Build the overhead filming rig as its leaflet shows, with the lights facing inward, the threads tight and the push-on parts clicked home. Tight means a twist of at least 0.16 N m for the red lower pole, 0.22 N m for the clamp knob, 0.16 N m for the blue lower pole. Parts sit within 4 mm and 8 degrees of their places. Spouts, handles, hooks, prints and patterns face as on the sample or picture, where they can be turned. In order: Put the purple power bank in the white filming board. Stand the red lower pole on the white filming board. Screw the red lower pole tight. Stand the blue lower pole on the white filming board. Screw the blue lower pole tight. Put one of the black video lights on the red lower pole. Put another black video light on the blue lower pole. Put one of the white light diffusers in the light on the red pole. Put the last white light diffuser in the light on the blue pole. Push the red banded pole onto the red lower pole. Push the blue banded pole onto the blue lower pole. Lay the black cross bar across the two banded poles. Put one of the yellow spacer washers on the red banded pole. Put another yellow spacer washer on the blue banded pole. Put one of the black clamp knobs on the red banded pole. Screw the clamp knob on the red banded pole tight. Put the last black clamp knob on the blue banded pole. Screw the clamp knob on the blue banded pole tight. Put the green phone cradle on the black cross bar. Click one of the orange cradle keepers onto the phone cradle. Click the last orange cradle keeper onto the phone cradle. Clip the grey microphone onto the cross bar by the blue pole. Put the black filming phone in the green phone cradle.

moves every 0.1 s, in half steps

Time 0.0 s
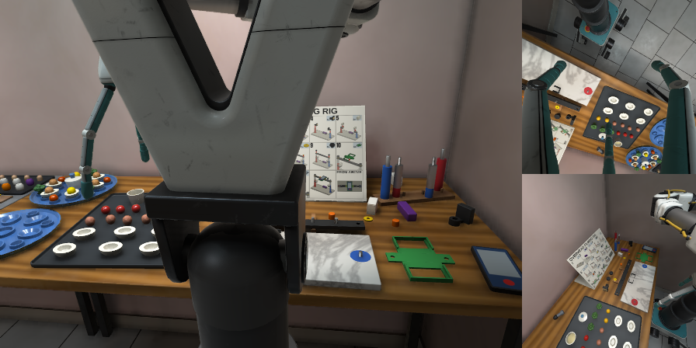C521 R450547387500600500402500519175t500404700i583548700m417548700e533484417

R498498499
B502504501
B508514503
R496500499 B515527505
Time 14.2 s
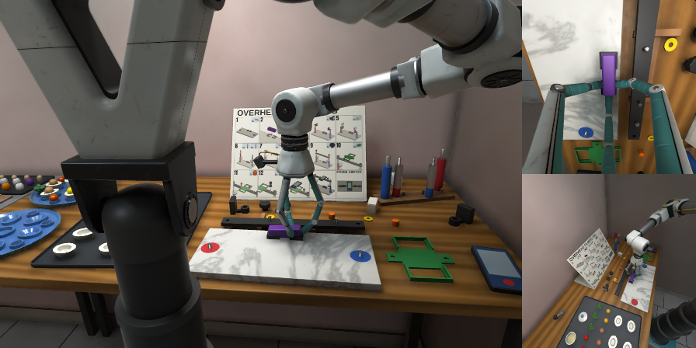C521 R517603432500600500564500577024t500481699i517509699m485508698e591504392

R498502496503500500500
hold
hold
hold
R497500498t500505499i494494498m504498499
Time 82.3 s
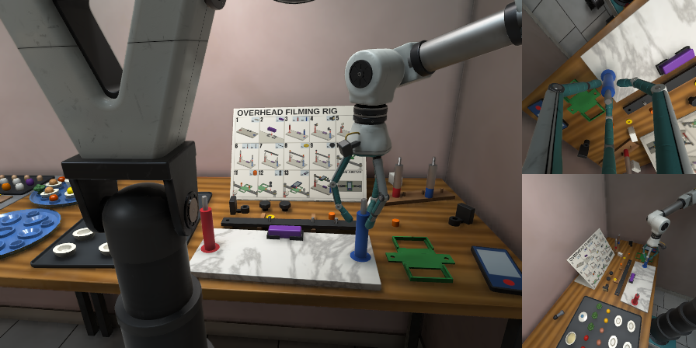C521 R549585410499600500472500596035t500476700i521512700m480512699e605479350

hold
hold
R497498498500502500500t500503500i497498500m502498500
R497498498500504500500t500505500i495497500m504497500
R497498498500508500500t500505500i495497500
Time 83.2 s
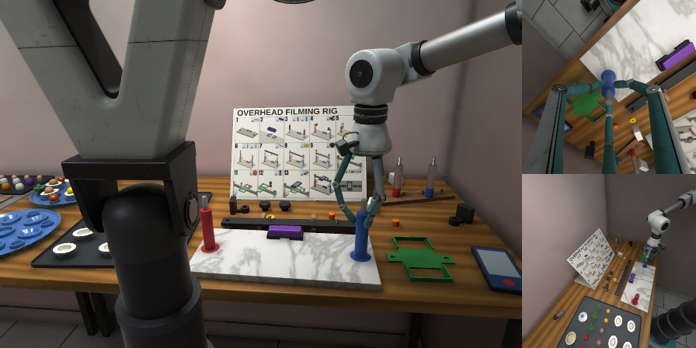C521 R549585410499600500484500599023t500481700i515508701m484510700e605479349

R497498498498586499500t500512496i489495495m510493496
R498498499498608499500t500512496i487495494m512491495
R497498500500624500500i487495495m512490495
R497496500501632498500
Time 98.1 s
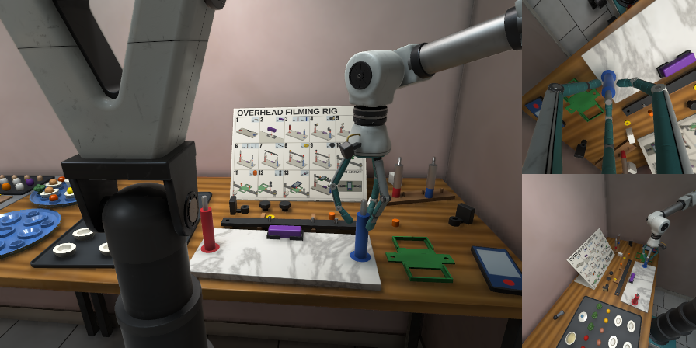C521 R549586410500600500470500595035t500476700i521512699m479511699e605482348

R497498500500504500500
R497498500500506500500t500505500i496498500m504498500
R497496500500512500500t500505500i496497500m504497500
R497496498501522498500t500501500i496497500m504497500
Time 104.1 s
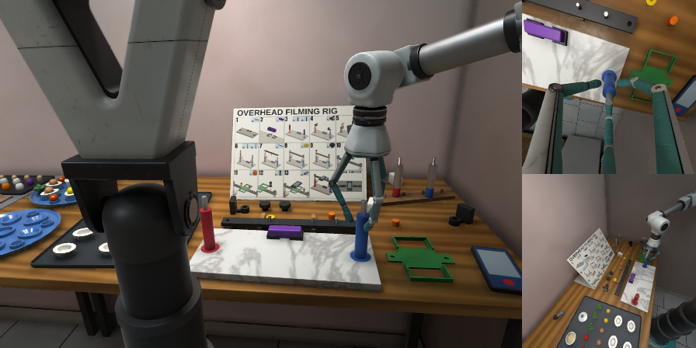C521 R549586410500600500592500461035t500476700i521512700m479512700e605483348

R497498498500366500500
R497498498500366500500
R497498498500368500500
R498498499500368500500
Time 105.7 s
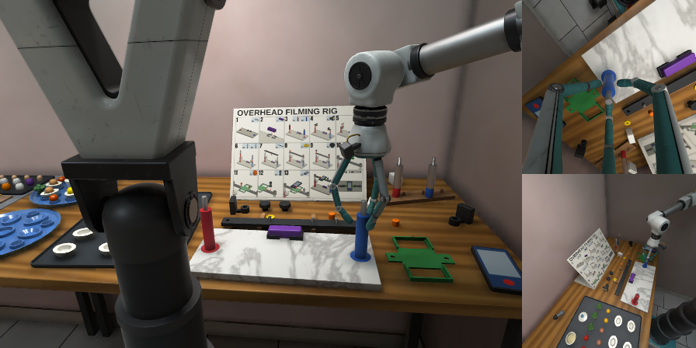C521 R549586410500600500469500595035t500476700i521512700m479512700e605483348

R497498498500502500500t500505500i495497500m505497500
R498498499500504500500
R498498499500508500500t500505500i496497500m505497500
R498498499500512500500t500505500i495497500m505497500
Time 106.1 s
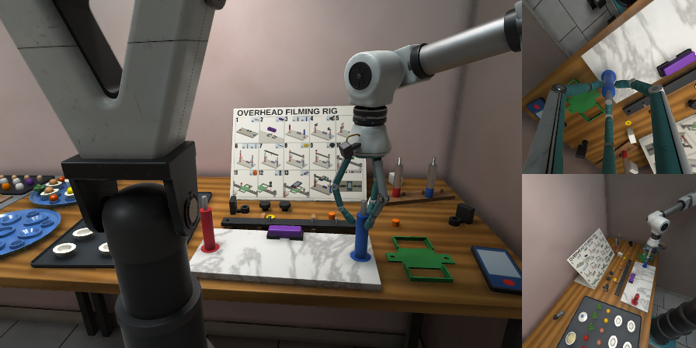C521 R549586410500600500472500596025t500481700i516510700m484509700e605482348

R497498498500522500500t500501500m501499500
R496498499500536500500t500502499i499499499m502499499
R496498499500562500500t500509497i490495496m510493496
R496498499500586500500t500517494i482490492m519487492
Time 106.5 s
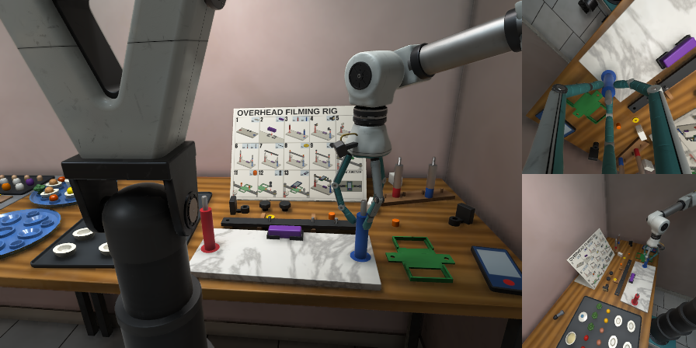C521 R549586410500600500491500600022t500482700i515508699m485510700e605483348

R497498498500610500500t500522492i476487489m525484488
R497498498500626500500i476487490
R496498499500634500500t500520493m524483489
R496498499500638500500
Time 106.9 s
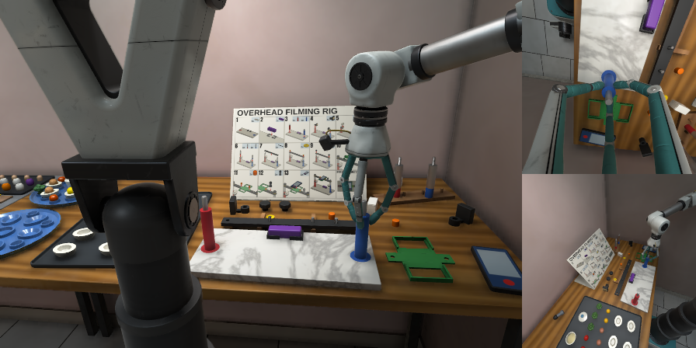C521 R549586410499600500557500582020t500483699i514508699m486509699e605482348

R496496499500640500500
R496496499500640500500
R496496499500640500500
R496498499500640500500
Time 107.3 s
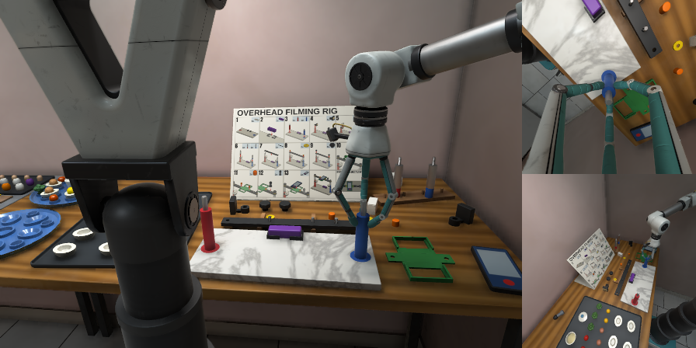C521 R550586410500600500597500525020t500483699i514508699m486509699e605483348

R496498499500640500500
R496496499500640500500
R496496499500642500500m523482489
R496496499500642500500
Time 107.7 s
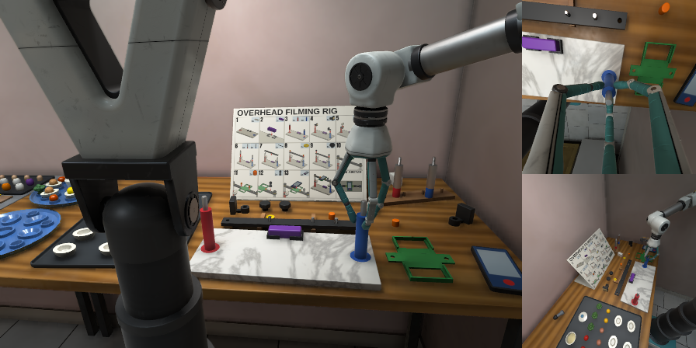C521 R550586410500600500578500437020t500484699i514508699m486510699e605483348

R496496499500640500500
R496496499500636500500
R496496499500622500500i475488490m522480489
R496496499500600500500
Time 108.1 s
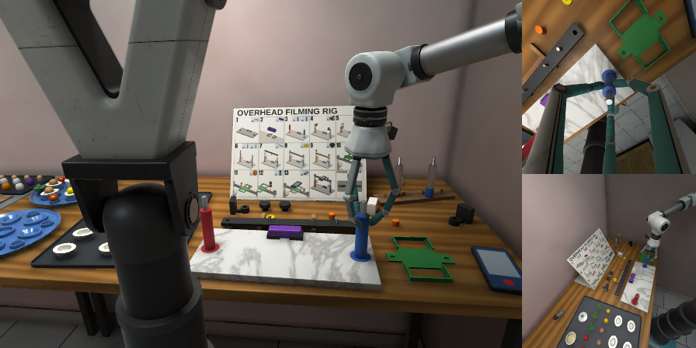C521 R549586410500600500510500401020t500484699i517505699m489512699e605483348

R497496500500566500500i471493489m517477489
Ri470496490m515475490
Ri468498490m514474490
hold
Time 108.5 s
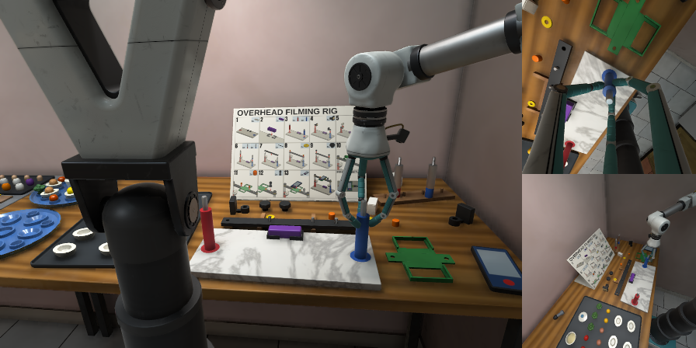C521 R549586410500600500482500402020t500484699i518503699m491512699e605483348

Ri468499489m514472490
Ri467499489m513471489
R498498499500514500500
R498498499500536500500t501519494i467500489m513470489
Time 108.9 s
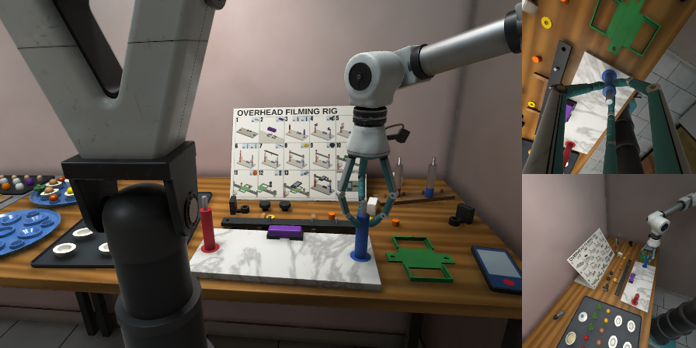C521 R549586410500600500481500402020t500484699i517504699m490512699e605483348

R497496500500550500500
R497496500500552500500t501519494i466501489
R497498500500542500500
hold
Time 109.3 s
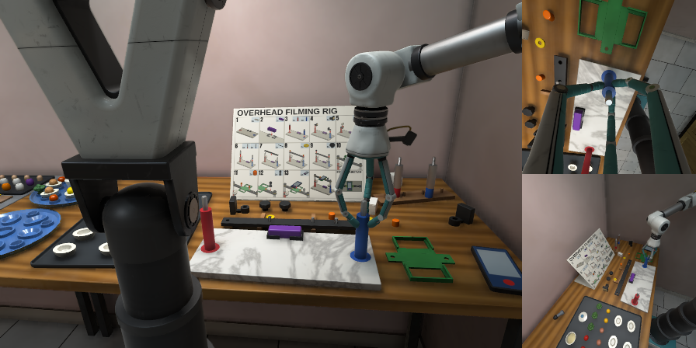C521 R550586410500600500456500410019t500484699i515503699m490513699e605483348

Rt501519493i468503489m514469488
hold
hold
R494496501t501514496i478496493m515480492
R494492501t500505499i492501498m504492498
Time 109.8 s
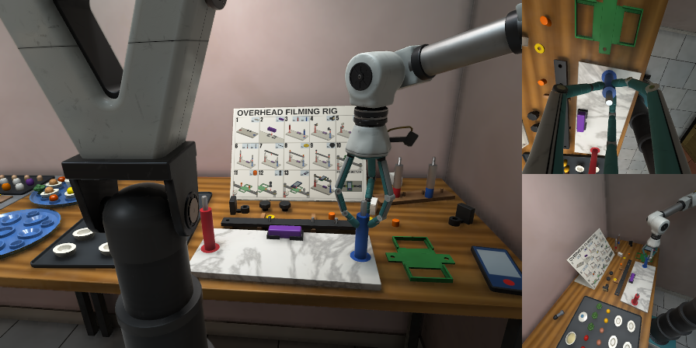C521 R550586410500600500452500413020t500484699i516502699m491515699e605483348

R494478498t500499500i500501500m499500500
R494462498t500499500i500502500m498500500
R494444498t500498500i500501500m498500500
R498434499500494500500t500498500i501501500m498500500
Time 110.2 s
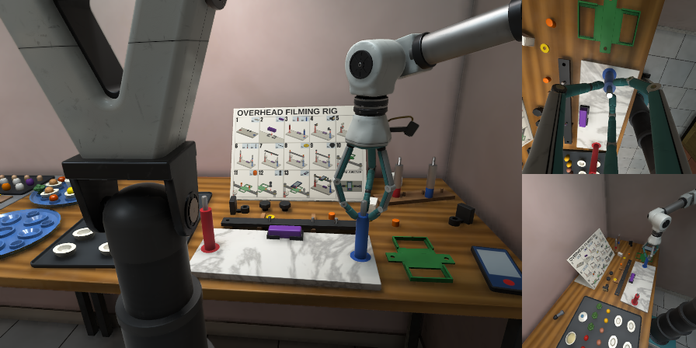C521 R549580410499600500451500413024t500482699i518505700m489515699e605480347

R514424501498472499500t500494500i504504500m493502500
R536418502497448498500t500489500i508508500m488502500
R569432504495426496500t500488500i509509500m487502500
R601452508495414496500t500493500i506507500m491500500
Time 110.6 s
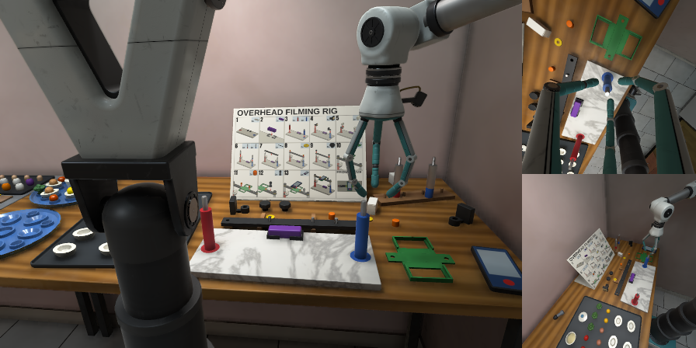C521 R557568410501600499480499402048t500469699i527514700m475517700e605468344

R626476511495410496500
R637492517494408498500m498499500
R637506524494408498500
R631520535494406498500
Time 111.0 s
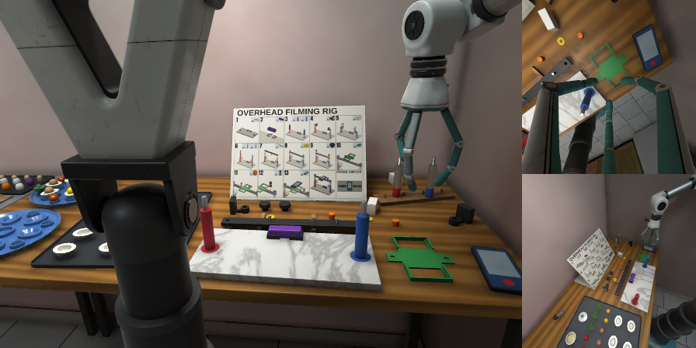C521 R581567413503600496533495406051t500468699i528516700m472516700e603455340

R623534549494406498500
R614546562491406498500
R602556573491406498500
R589566581491408498500
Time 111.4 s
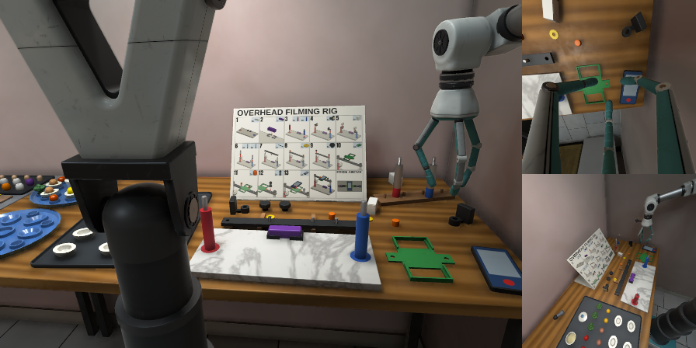C521 R601575424506600494577492437051t500468699i528516700m472516700e605468344

R578572586491412498500
R572576588491414498500
R566578589490416500500
R558576586490422500500
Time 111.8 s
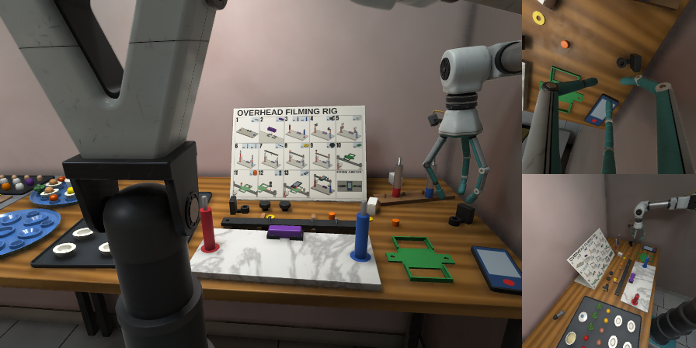C521 R614589439508599492598491483051t500468699i528516700m472516700e603494355

R546564569493438500500
R530548547494456498500
R515526526500474497500
hold
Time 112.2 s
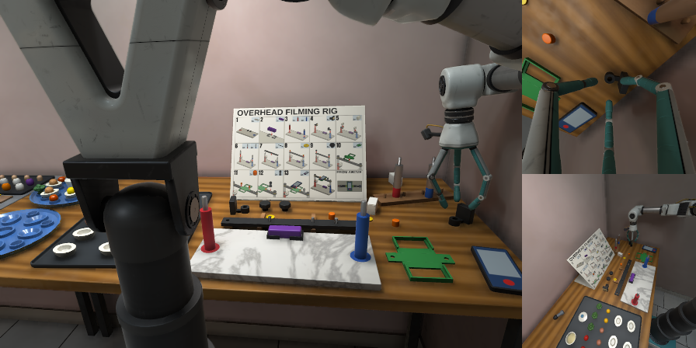C521 R620597447510599491599491508051t500468699i528516700m472516700e599505366

hold
hold
hold
R498494499500494500500
R497490498497486500500
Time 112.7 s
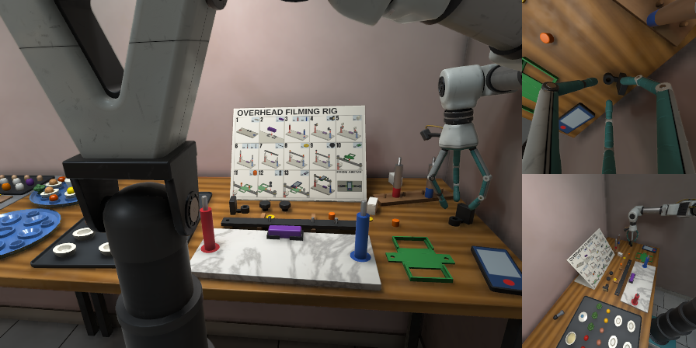C521 R620597447510599492599490509051t500468699i528516700m472516700e599505366

R496488499496470502500
R496490499495458504500
R496498499495458504500
R497504498498468503500
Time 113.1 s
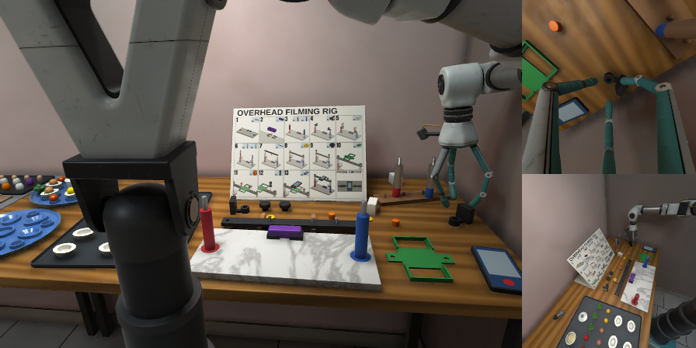C521 R620596447510599491595493529051t500468699i528516700m472516700e599504367

R498504499499482502500
hold
R498498499
hold
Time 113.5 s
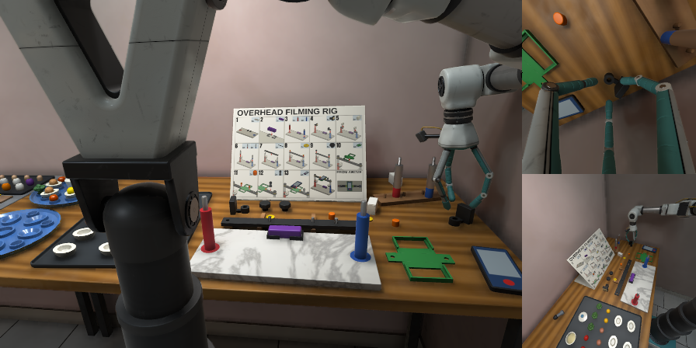C521 R620597447510599491593494537051t500468699i528516700m472516700e599505367

hold
R497512498500498500500t500504501i495498500m504497500
R498528496500496500500
R498546496t500505500i495497500m505497500
R500554497500496497500t500506500i495497500m505498500
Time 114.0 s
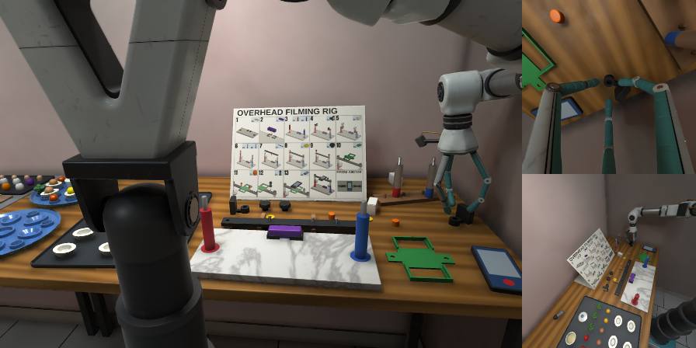C521 R620601447510599491592494538042t500473700i523514700m477513700e598506367

R497550498t500506500i495497500m505498500
R497538498t500506500i495497500m505497500
R497520498t500506500i495497500m504497500
Rt500506500i495497500m504497500
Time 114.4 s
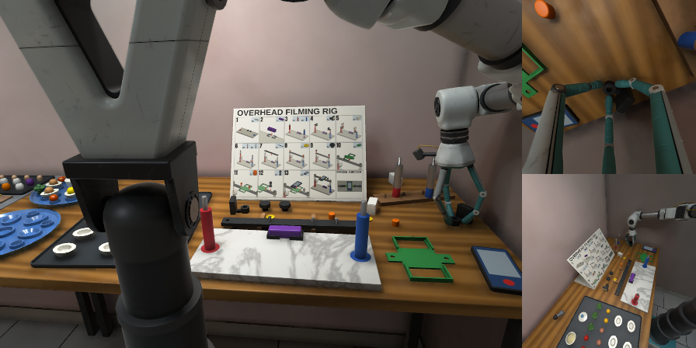C521 R620609447511599491592493540026t500481700i517510700m483510700e597510369

R498500499t500506500i495497500m504497500
Rt500501500i499500500m505497500
Rt500505498i494496498m505497498
Rt500509497i489492496m510494496
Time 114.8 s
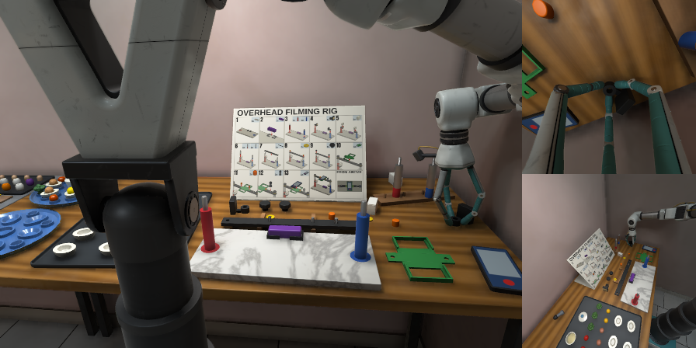C521 R620609447512599491592493539023t500483700i516510700m485509700e596510369

Rt500511496i487491495m512493495
Rt500508497i489492496m510495496
hold
hold
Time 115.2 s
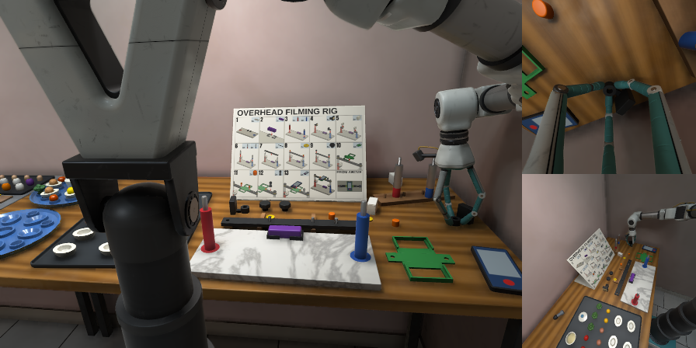C521 R620610447512599491592493539021t500484699i515509700m485508699e596510369

Ri490492496
hold
R497488498
R494474498
R477458501500502500500
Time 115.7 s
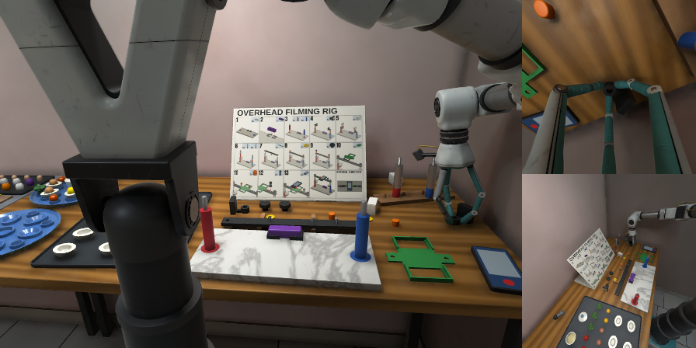C521 R620608447512599491592493539021t500484699i515509700m486509699e597509368

R449446502502506501500
R416440505502508501500
R395438504500512500500
R381436506500512500500
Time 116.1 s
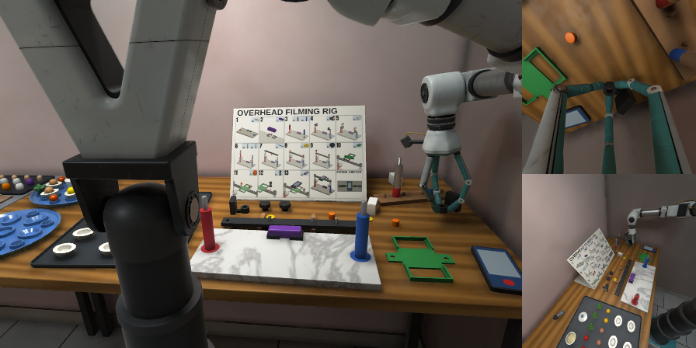C521 R609599448511599492593493535021t500484699i515509700m486509699e598506367

R374436506500514500500
R374434506499514502500
R374434506499512502500
R374434506499512502500
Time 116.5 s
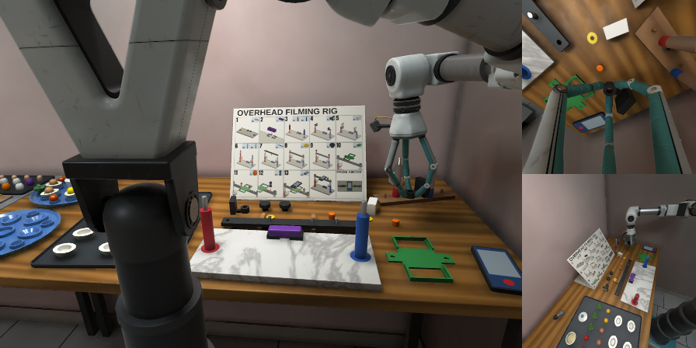C521 R588589450510599491596493528021t500484699i515509700m486509699e598506369

R374436506500512500500
R375436504502514501500
R373438503500514500500
R371442499499514502500e481508553
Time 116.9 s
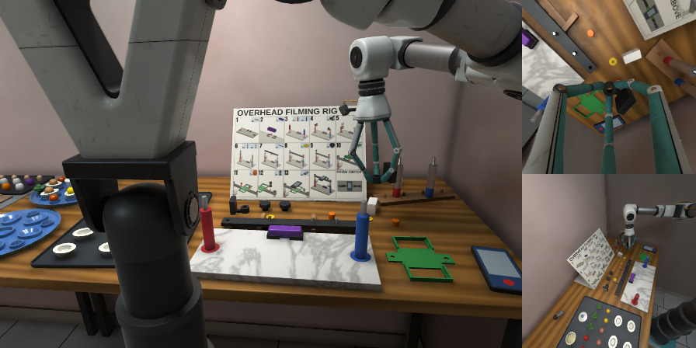C521 R569579451510599491597493522021t500484699i515509700m486509699e595509376

R369446495499514502500e483492560
R368450490499514502500e488472563
R368456484500514500500e487468565
R368462477500514500500e484462568
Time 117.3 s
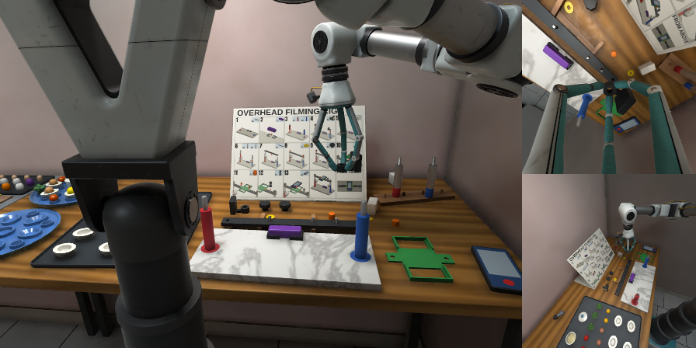C521 R544570450509599490599493513021t500484699i515509700m486509699e592507388

R365470470500514500500i489491495e479466569
R365476464499514502500e473472570
R365482460499514502500e465480571
R366486456499512502500e459484572
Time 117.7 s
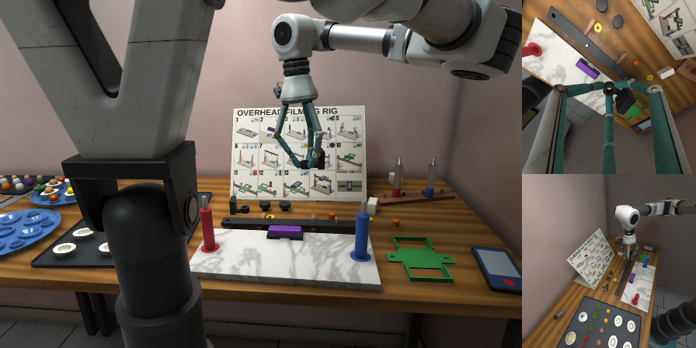C521 R521566445508599489600493505021t500484699i515508699m486509699e587502401

R369492452500512500500e452482574
R369494448500514500500e445488574
R371498446500514500500e435498574
R369498445499514502500t500508498m508495497e427496575
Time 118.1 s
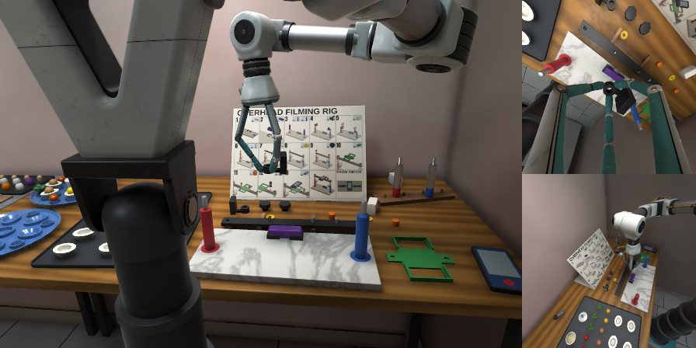C521 R499565437507599489600492497021t500484699i515508699m486509699e576500415

R371498446499512502500e416506572
R369500448499514502500e409508569
R372502447500514500500e403498570
R389502455500512500500e412494559
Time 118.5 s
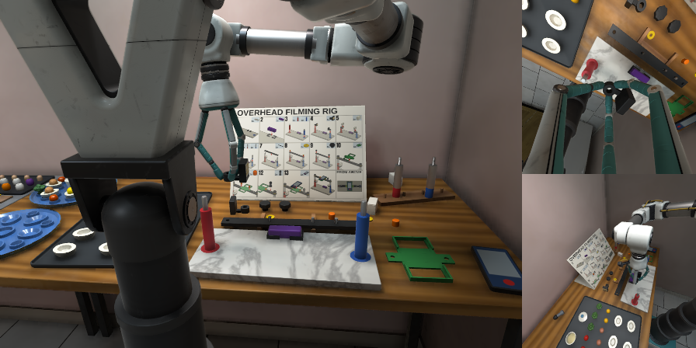C521 R477565429506599488599493489021t500483699i515508699m486508699e560501429

R415504464500508500500
R445504477
hold
hold
